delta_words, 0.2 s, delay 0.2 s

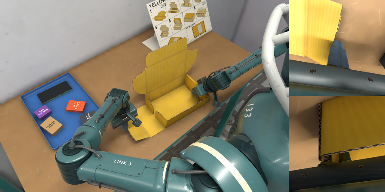R 243 855 713, -28 86 43, -84 0 -55, 9. L -87 836 502, 3 100 2, -83 4 -55, 0. Base. Camera 879, 0 78 63, 100 1 0

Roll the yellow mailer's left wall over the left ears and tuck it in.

R down 6 away 1 tipaway 1 tipleft 1 close 2 L right 16 up 13 away 11 tipaway 9 tipright 14 B500500500
